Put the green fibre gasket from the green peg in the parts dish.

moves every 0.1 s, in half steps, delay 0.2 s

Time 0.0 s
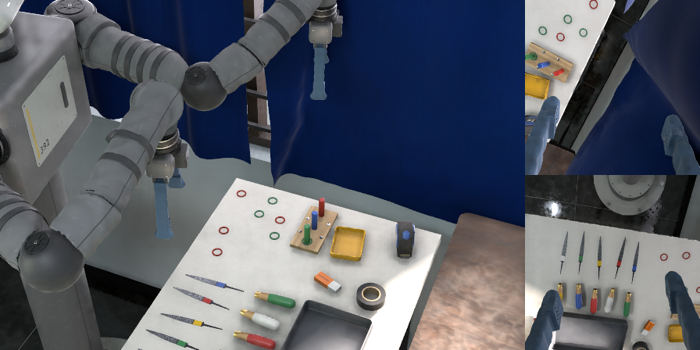C542 R449797552500600500510500599124e413751479 L527795653500600500510500600124e465766610

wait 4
R509504505500508500491 L513490491500500496500
R519510510500518500481 L528480477499500492500e500488500
R532518519500530500500 L545468462501502488500e500478498
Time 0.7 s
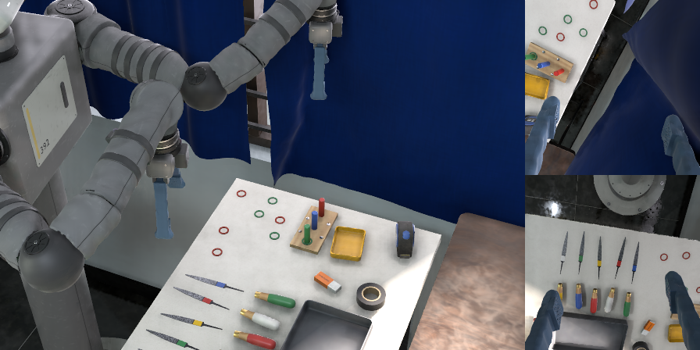C542 R449797552500600500510500599124e413751479 L527795653500600500510500600124e465766610

R543524526500540500490 L556460449501502486500e500478500
R553530535500544500500 L559454440499502484500e505486506
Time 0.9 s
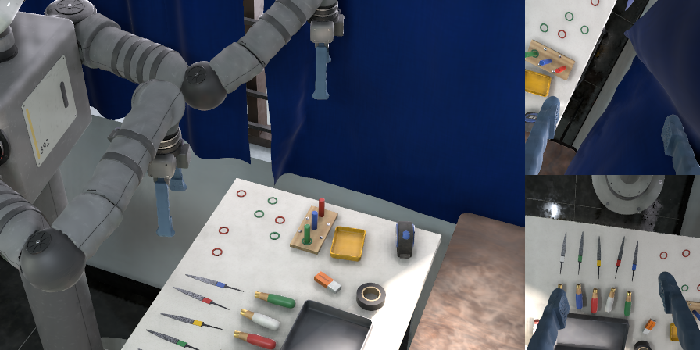C542 R451798553500600500514500599105e414751480 L529794652502600500510500600124e465765610

R564534540500546500491 L559454437498502482500e505488508
R568538542500548500500 L556454431496502482500
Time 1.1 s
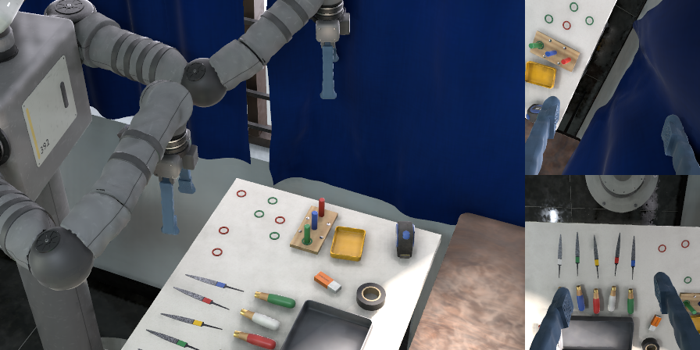C542 R454800555500600500525500597096e417753482 L534790647506600500511499599124e465763610

R570538542500548498490 L551454423497502484500
R570538544502548498500 L545458420495502486500
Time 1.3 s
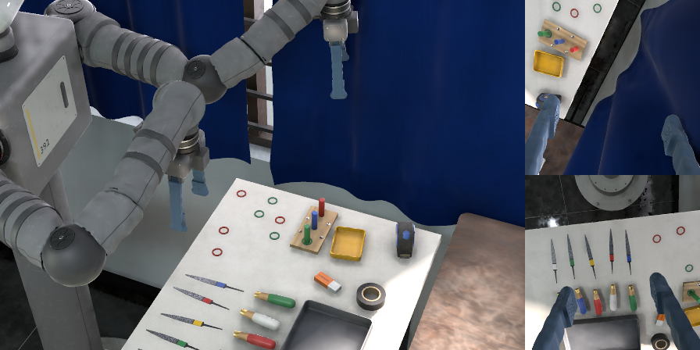C542 R459802558499600500539500592087e421755486 L539786642510599500511499599124e466762611

R570538544502546498490 L541460418495504488500
R570538544502546498500 L534466413493504491500
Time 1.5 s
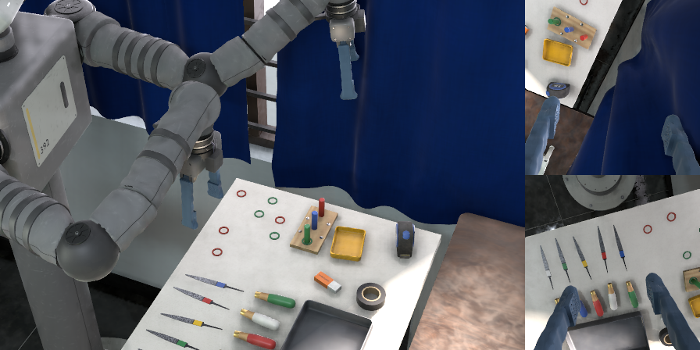C542 R465806562499600500552501585077e425758491 L543782636515599499511499599124e466761612

R572538544500546498490 L530470409493502493500e503480506
R570538544500548498500 L522476406491500495500
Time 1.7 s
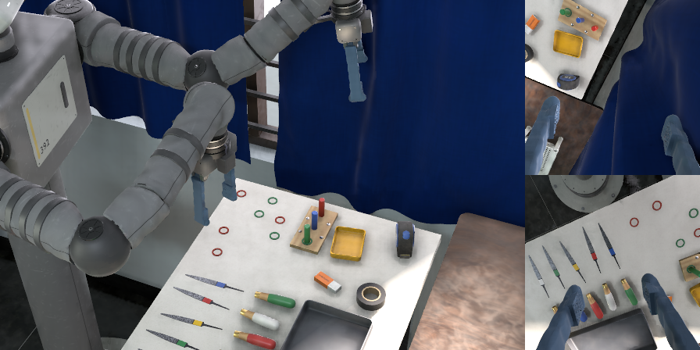C542 R472809566499600500564500577068e429760496 L547778628518598498512500599124e467760613

R570538544500548498490e534538565 L515480402492500497500
R570540544500548498500 L507488403492500499500
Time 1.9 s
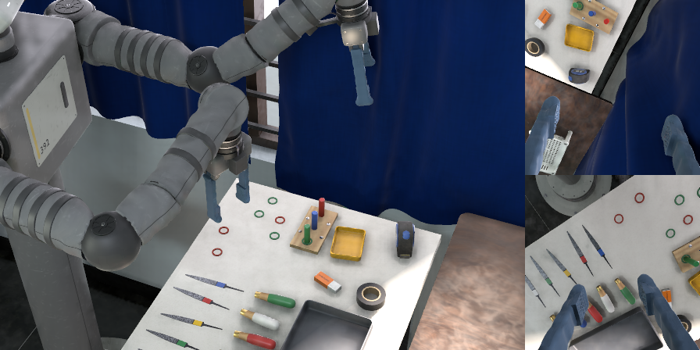C542 R478813569499600501574500567058e433763501 L550776621520598497513501599124e468759614

R570538544500548498491 L501496403492498503500
R570538544500548498500 L495502420494498505500
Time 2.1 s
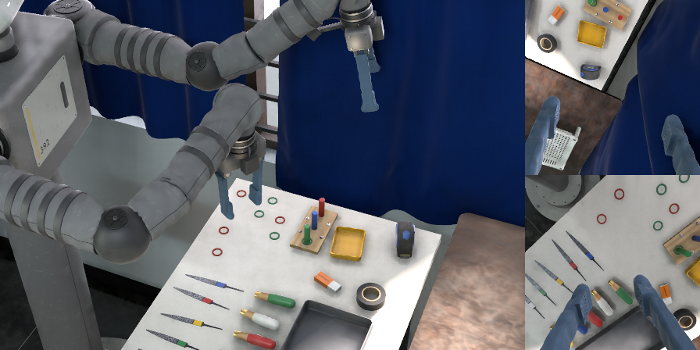C542 R484816573499600500583501555048e436765507 L551774612521598495513503599124e468756615

R570538544502546498490 L493506440494498505500
R572538544502546496500 L495506466
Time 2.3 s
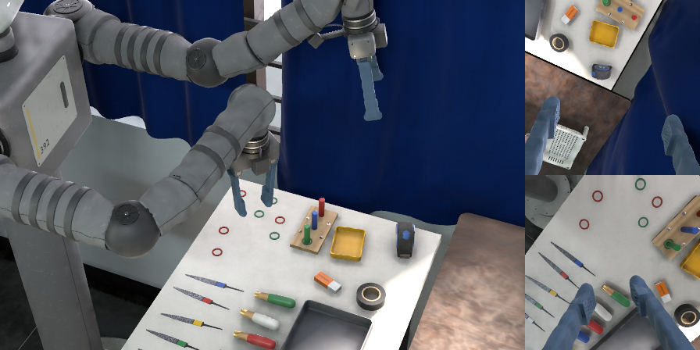C542 R490819577499600500590501543040e439768513 L552773604520598493512504599124e468754615

R570538544500546496490e519512579
R568540542500548498500e517504583 L500500496498500500500
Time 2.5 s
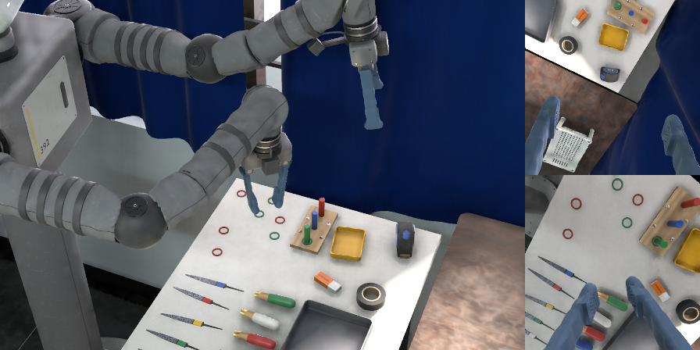C542 R496823581499600501596501529030e441770520 L551774598519598493511505599124e468753616

R566544540500548498500e516500585
R564546536500548498500
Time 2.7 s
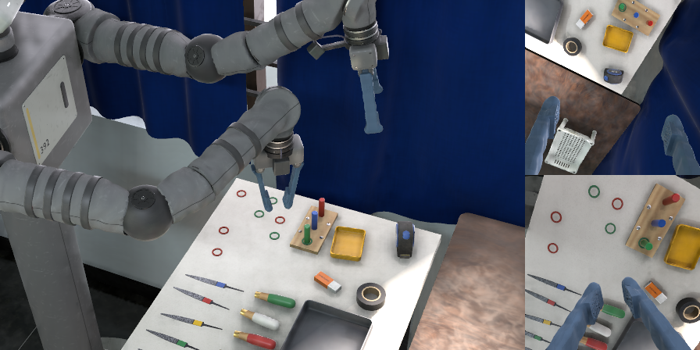C542 R503826585499600501599501515020e443772527 L551774596518598492511506599124e468752615

R557550533500546496500
R545552528500546496500e503514574
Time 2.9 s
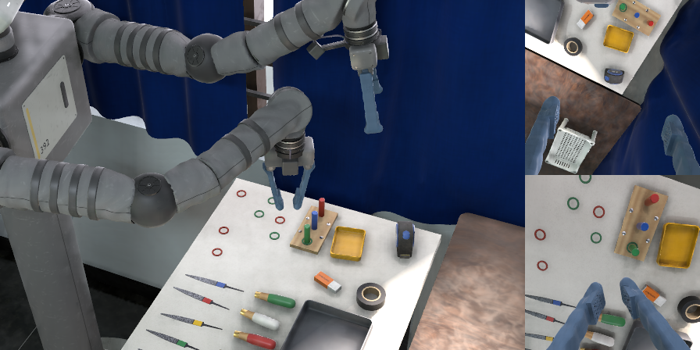C542 R508830588499600501600501500020e445772535 L551774596518598491511507599124e468752615

R534550519502546496500e499514556
R521542512502540498500
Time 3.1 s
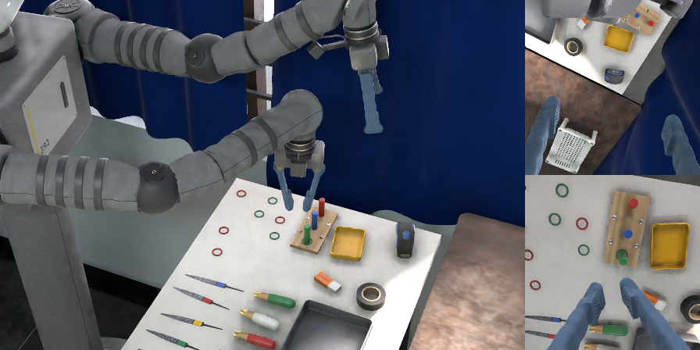C542 R514834591499600501599501486020e445772544 L551774596518598491511507599124e468752615

R510530505500530498500
R504518502500518498500
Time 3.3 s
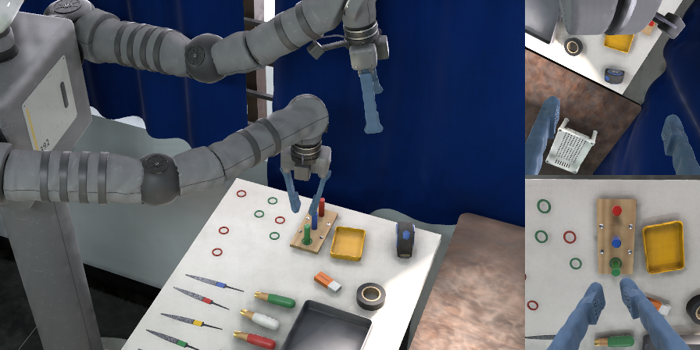C542 R517839593499600501596501472020e445773550 L551774596518598491511507599124e468752615

hold
hold
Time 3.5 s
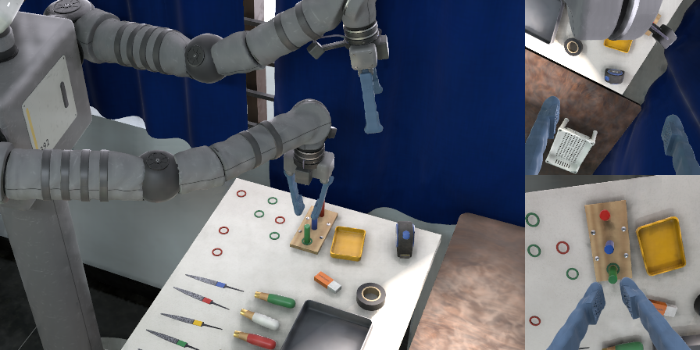C542 R518842594499600501593501462020e445775553 L551774596518598491511507599124e468752615

hold
hold
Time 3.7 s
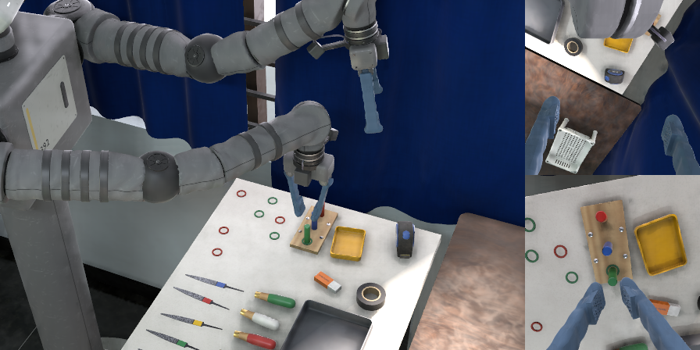C542 R518843594500600501591500459020e445775553 L551774596518598491511507599124e468752616

hold
hold
hold
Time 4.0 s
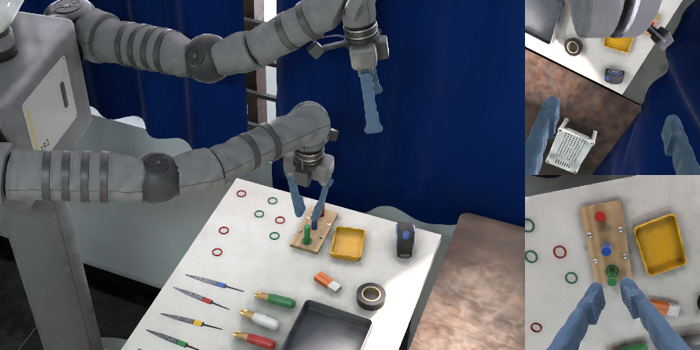C542 R518843594500600501591500459020e445775552 L551774596518598491511507599124e468752616

R500516500498500500500
R498534498
R498552498
R498560498
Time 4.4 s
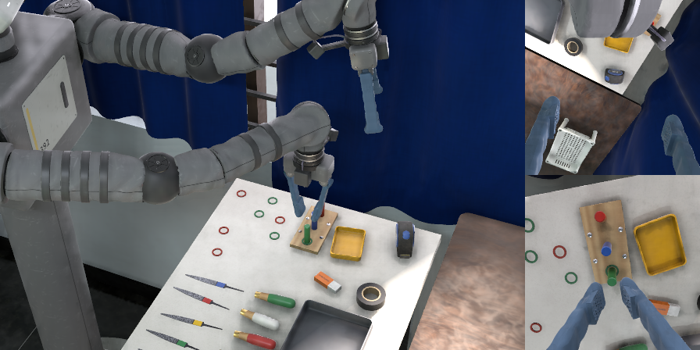C542 R518844594500600501591500459020e445776552 L551774596518598491511507599124e468752615

R496566500
R496566502
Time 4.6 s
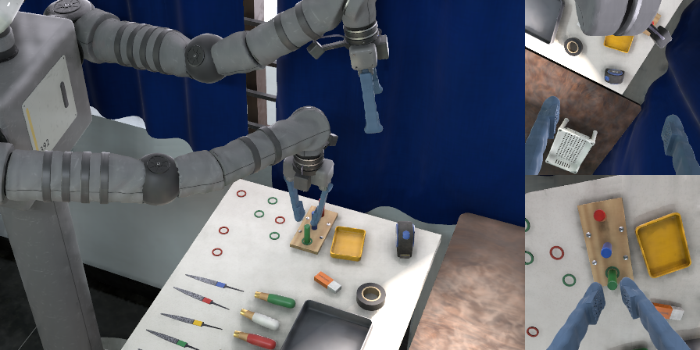C542 R518848594500600500591500459020e445778553 L551774596518598491511507599124e468752615

R496560502
R498550502
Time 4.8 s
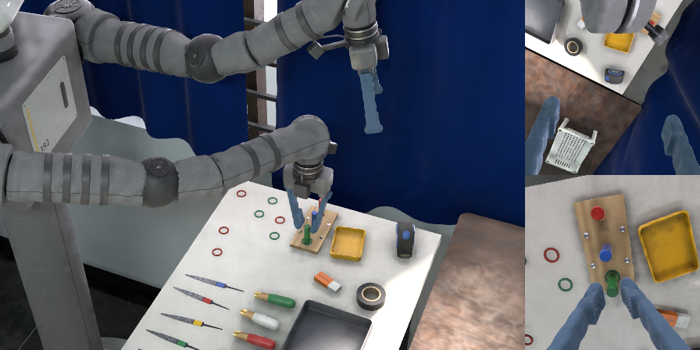C542 R518853594500600500591500459020e444781555 L551774596518598491511507599124e468752615

R498538502
R498526500
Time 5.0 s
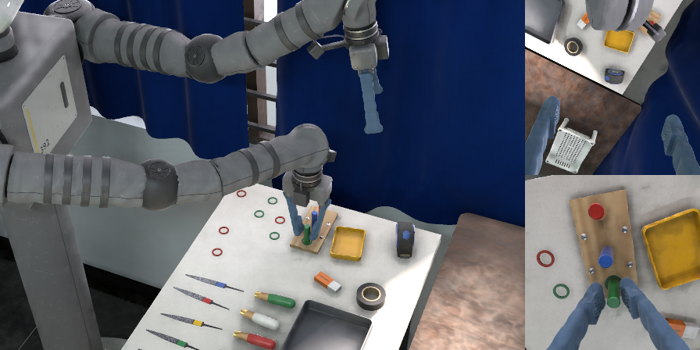C542 R517859594500600500591500459020e443783556 L551774596518598491511507599124e468752615

hold
hold
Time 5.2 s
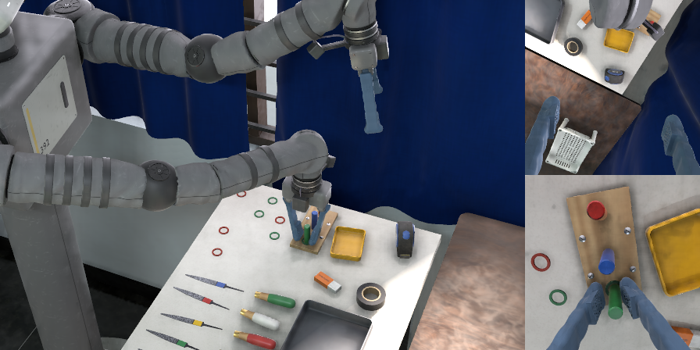C542 R517863594500600500591500459020e443785558 L551774596518598491511507599124e468752615

R498510500500500502500
hold
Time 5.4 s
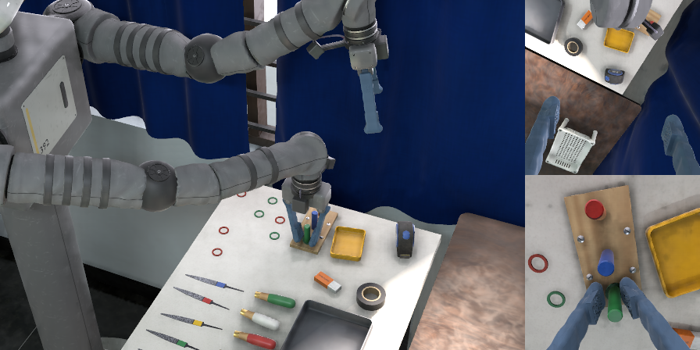C542 R517863594501600500591499459020e443785557 L551774596518598491511507599124e468752615

R500510500
R502510500
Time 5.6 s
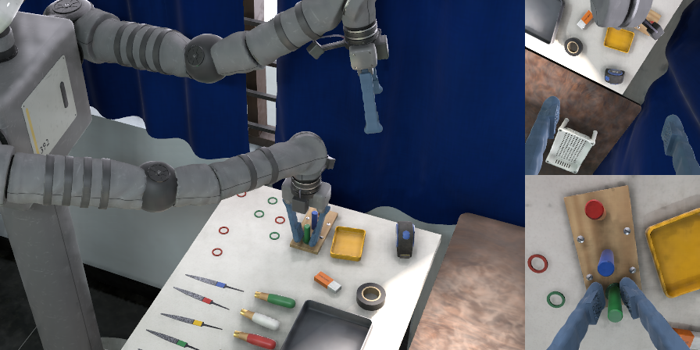C542 R517863594501600500591499459020e443785557 L551774596518598491511507599124e468752615

R502510498
R502510498
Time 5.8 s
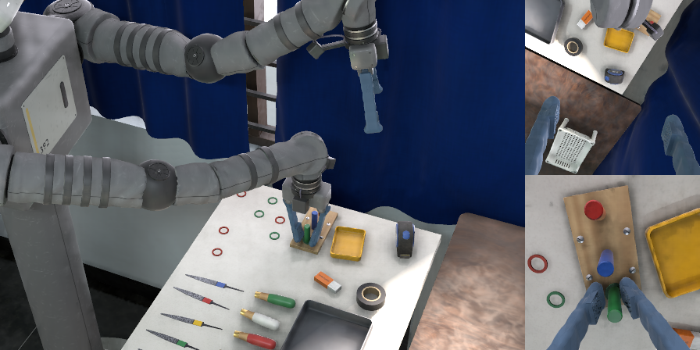C542 R517863594501600500591499459020e443785558 L551774596518598491511507599124e468752616

R502506498
R504504498
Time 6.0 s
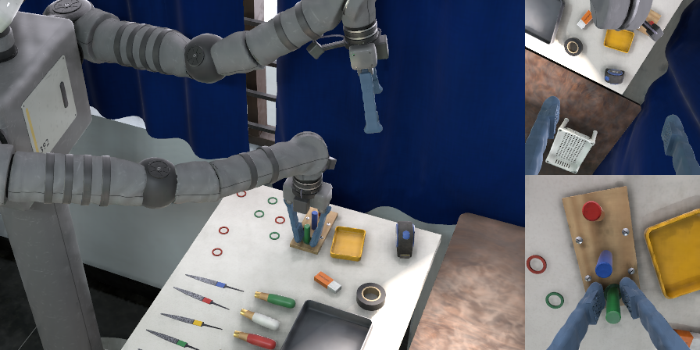C542 R518863594501600500591500459020e443785559 L551774596518598491511507599124e468752615

R504496496
R504490496
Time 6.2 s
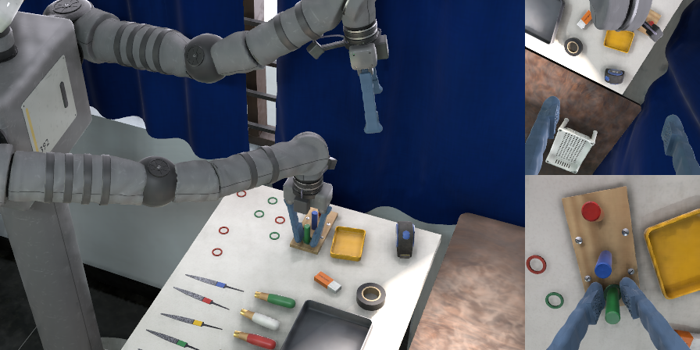C542 R518864594500600500591500459020e443785560 L551774596518598491511507599124e468752616

R506484495
R508482497500500500504
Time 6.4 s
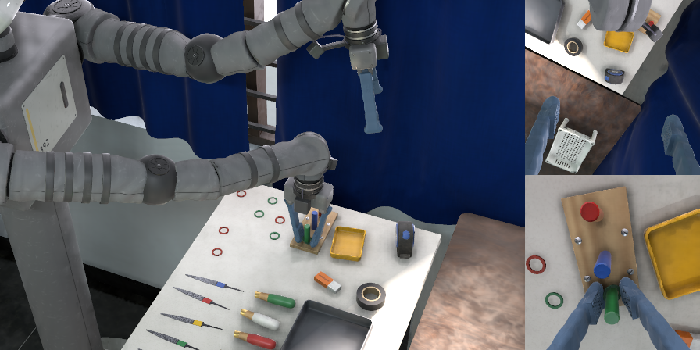C542 R518863594500600500591500459020e443784561 L551774596518598491511507599124e468752616

hold
hold
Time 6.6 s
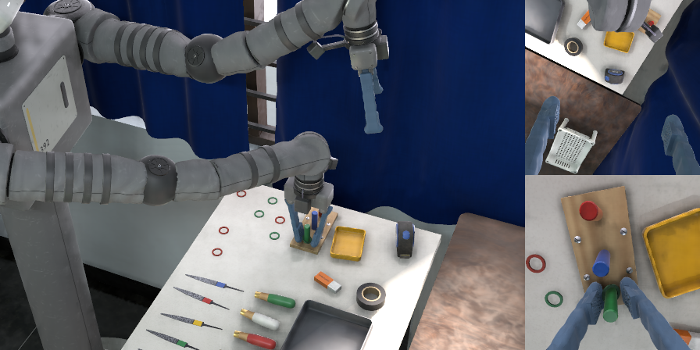C542 R518863593500600500591500459021e443784560 L551774596518598491511507599124e468752616

R508494495
R508498495
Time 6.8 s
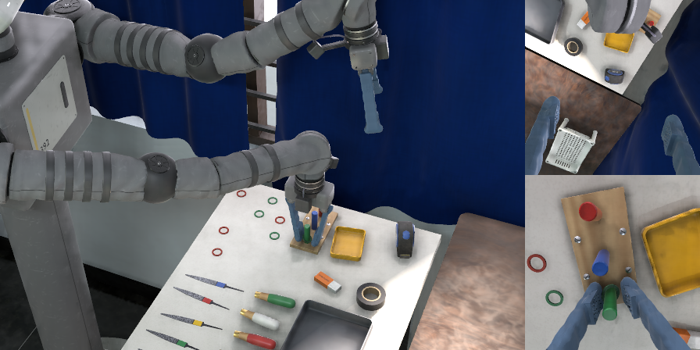C542 R518862594499600501591501459022e443783562 L551774596518598491511507599124e468752616

R504504498
R504506498
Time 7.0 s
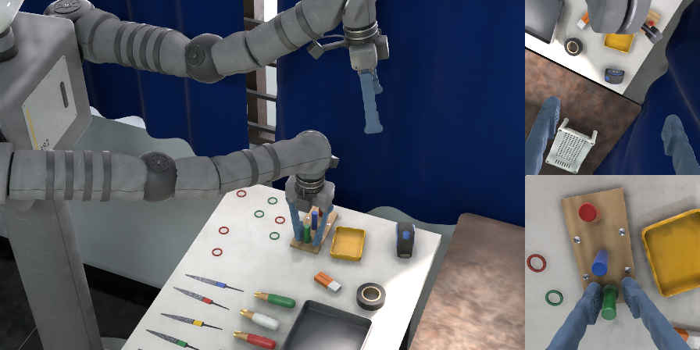C542 R519862593499600500591501459026e443783562 L551774596518598491511507599124e468752615

hold
hold
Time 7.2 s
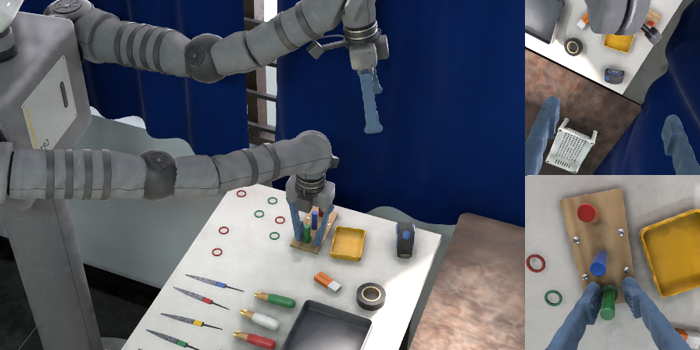C542 R519862593499600501591501459026e443783563 L551774596518598491511507599124e468752616

R502500498
R502500498498500498491
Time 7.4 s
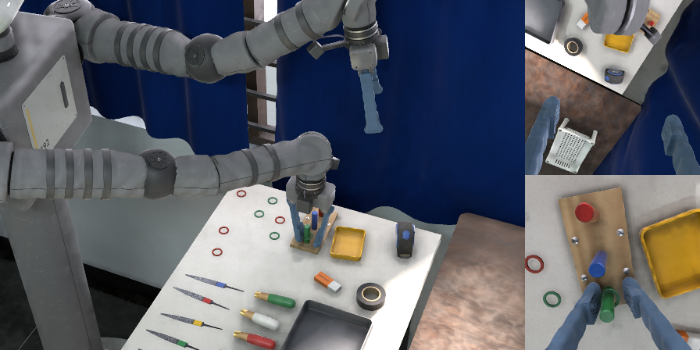C542 R519863593499600501591501459026e442783564 L551774596518598491511507599124e468752616

hold
hold
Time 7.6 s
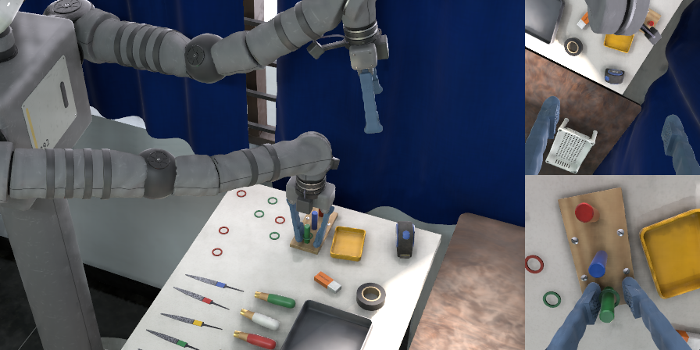C542 R519863593499600501591501459026e442783564 L551774596518598491511507599124e468752615

hold
R505498493500500500500
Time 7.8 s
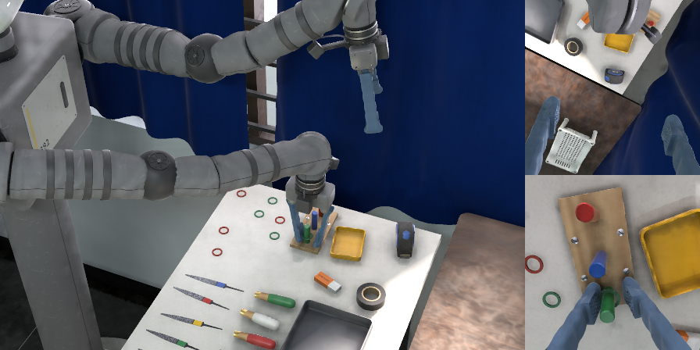C542 R519863593500600500591500459022e442784563 L551774596518598491511507599124e468752615

R504502496
R502504496
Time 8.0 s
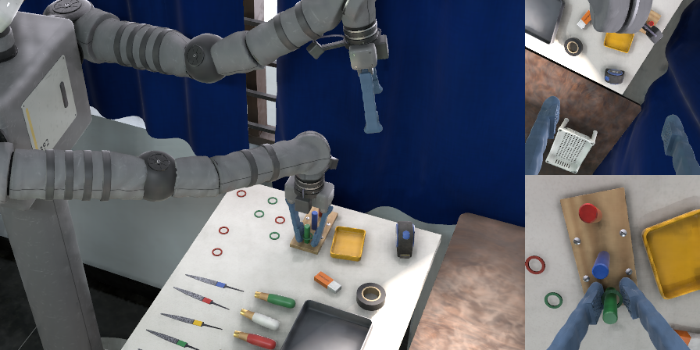C542 R518863594500600500591500459019e442784563 L551774596518598491511507599124e468752616

R498504498
R496498498
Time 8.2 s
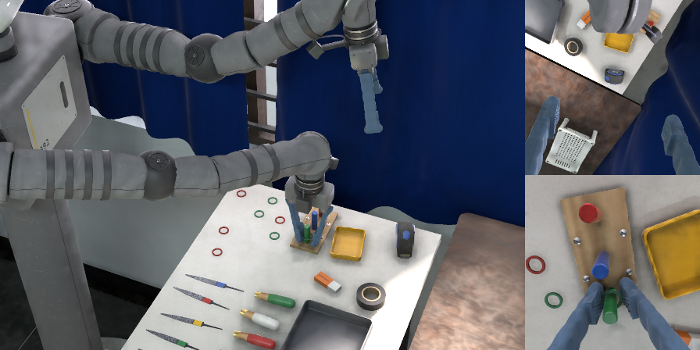C542 R518863594499600500591501459019e442784563 L551774596518598491511507599124e468752616

R496488498
R498478500
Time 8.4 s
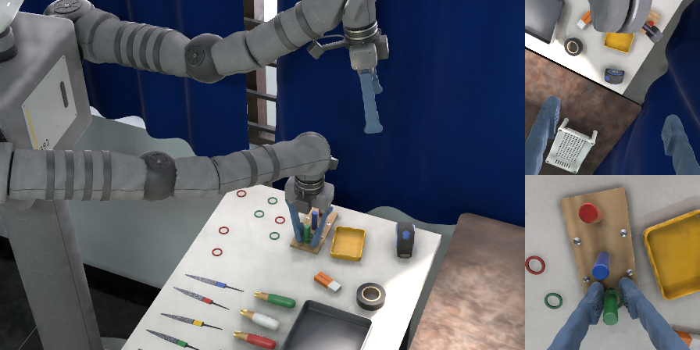C542 R518864594500600500591500459018e442784563 L551774596518598491511507599124e468752615

R498478500 L500500500
hold
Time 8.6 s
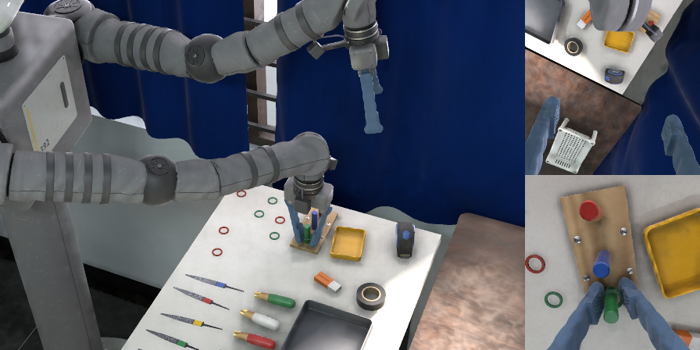C542 R518863593500600500591500459017e443784560 L551774596518598491511507599124e468752615

hold
hold
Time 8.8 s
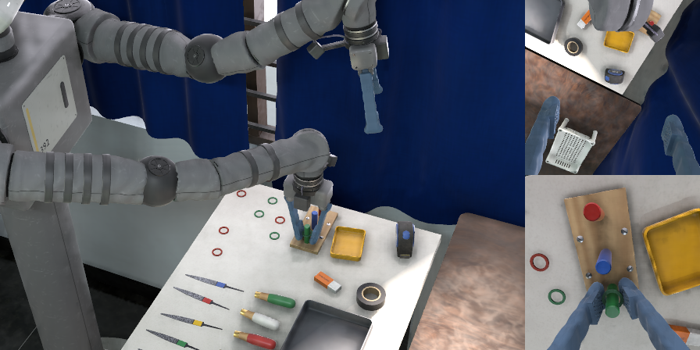C542 R518861594500600500591500459017e443783559 L551774596518598491511507599124e468752615

hold
R500486502
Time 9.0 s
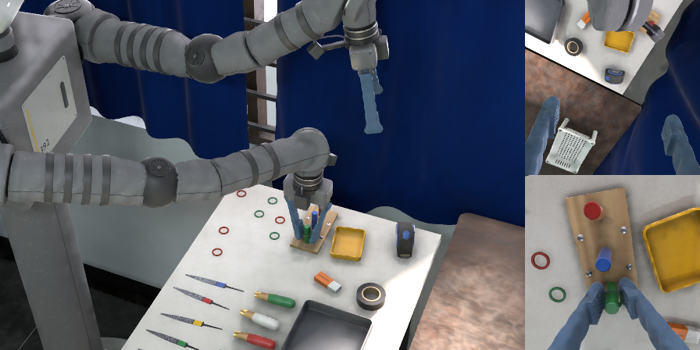C542 R518860593500600500591500459017e443783558 L551774596518598491511507599124e468752616

R500470502
R500456500
R500452500
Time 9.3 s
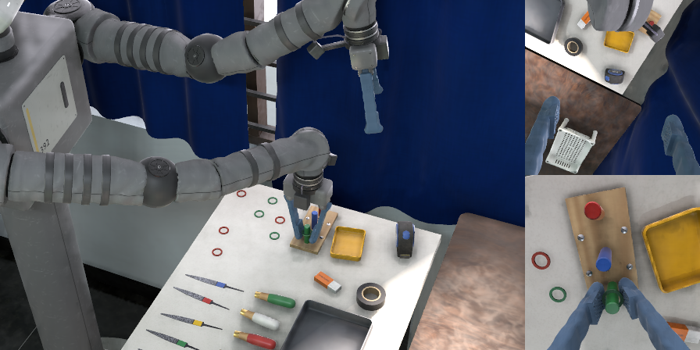C542 R518860594500600500591500459017e443783558 L551774596518598491511507599124e468752616

R504448498
R508448499
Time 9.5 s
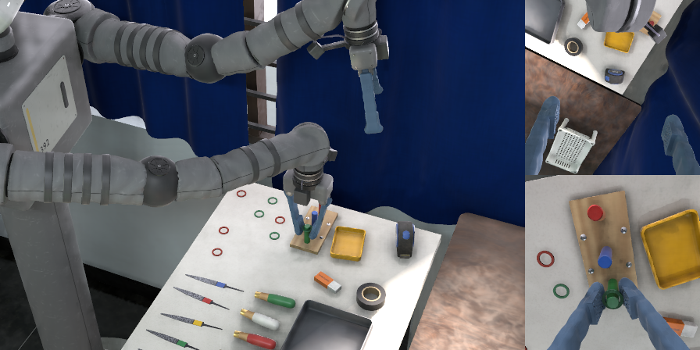C542 R518856594500600500591500459017e444781556 L551774596518598491511507599124e468752616

R522456498501500494500
R536470497503500486500
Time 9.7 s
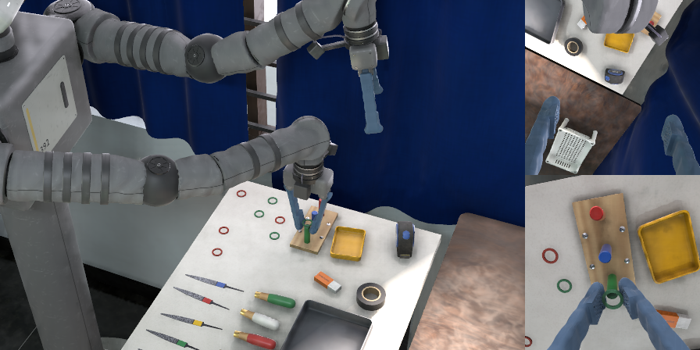C542 R518852594500600500591500459017e444779555 L551774596518598491511507599124e468752616

R552482493506500475500
R560490493507500467500
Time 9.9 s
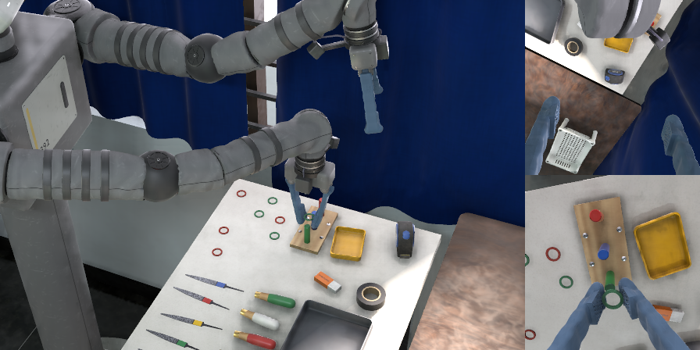C542 R519847594501600500591499459017e445776555 L551774596518598491511507599124e468752616

R566500492509500463500
R568508494511500461500
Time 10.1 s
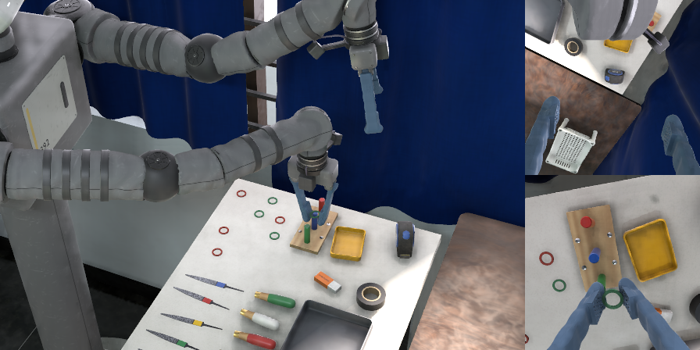C542 R523846593507600501591494459017e445776553 L551774596518598491511507599124e468752616

R562520494509500467500
R550530496508500473500
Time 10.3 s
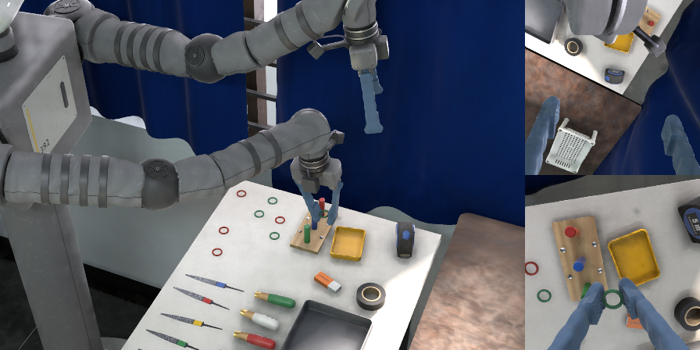C542 R529845592518598504590485458017e445778549 L551774596518598491511507599124e468752616

R538538497
R528540497501500492500
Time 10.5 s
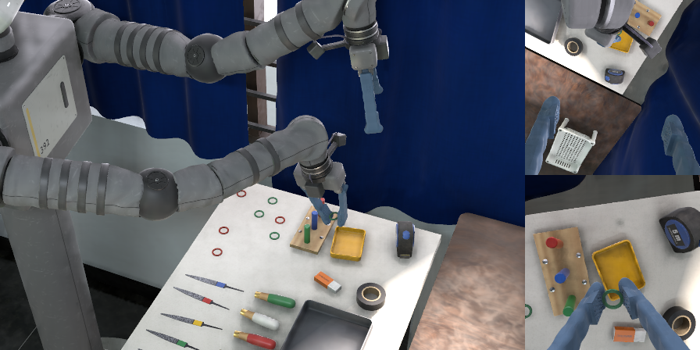C542 R535846592528596506588477458017e444781546 L551774596518598491511507599124e468752616

R518538498
R510534499
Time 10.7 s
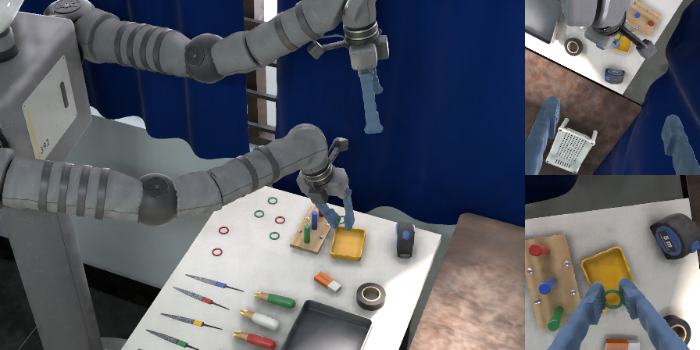C542 R538850591534594508586473457017e444783546 L551774596518598491511507599124e468752616

R504522498
hold
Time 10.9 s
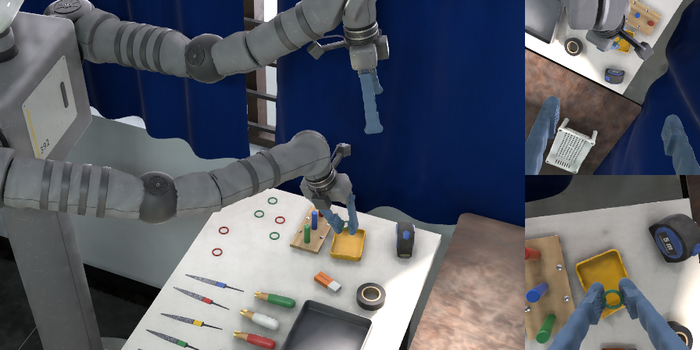C542 R540853591534594508586472457017e443785549 L551774596518598491511507599124e468752615

hold
hold
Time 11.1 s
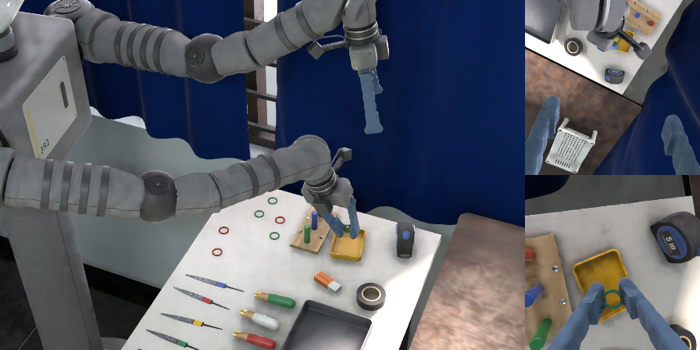C542 R541856591534594508586472457017e443786550 L551774596518598491511507599124e468752615

R504514502
R508528503
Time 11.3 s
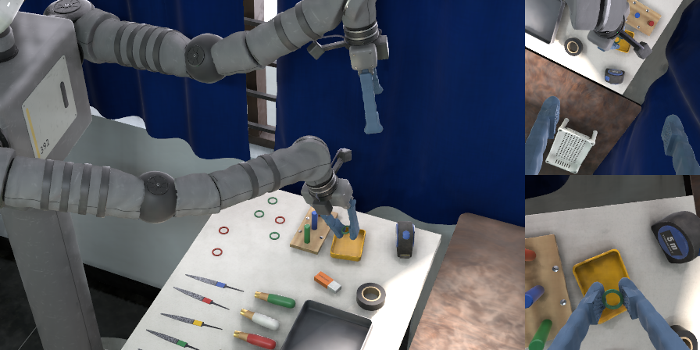C542 R541856591535593508586472457017e443786550 L551774596518598491511507599124e468752616

R508538503
R504534502
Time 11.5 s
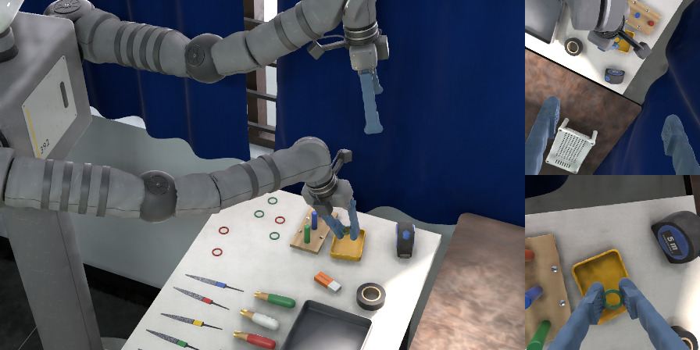C542 R541857591535593508586472457017e443786551 L551774596518598491511507599124e468752616

R502524498
hold
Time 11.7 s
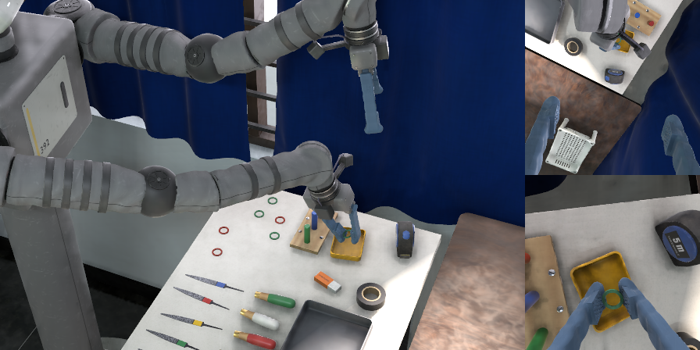C542 R542860591534594508586472457017e443786555 L551774596518598491511507599124e468752616

hold
R500500500
